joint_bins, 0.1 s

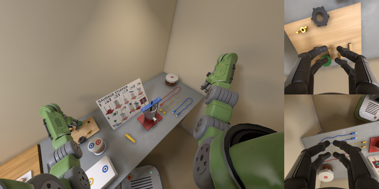R joints 42 57 28 19 132 131 -19, 540 -612 279, 0 0 -100, -32 95 0, 6, tips 18 -11 146, 18 11 147, -18 11 146, -18 -11 146. L joints 32 15 35 48 138 123 29, 509 466 80, 0 -1 -100, -24 97 -1, 23, tips 19 20 147, 18 -19 147, -18 -17 147, -18 17 147. Torso joints 835. Base. Camera 112 -16 820, 65 -12 -75, -18 -98 0

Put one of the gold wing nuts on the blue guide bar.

128 128 128 128 128 128 128 13 128 128 128 128 128 128 128 128 128 128 128 128 130 135 128 120 129 127 101 8 128 127 129 128 128 128 128 128 128 128 128 128 128 128 128 128
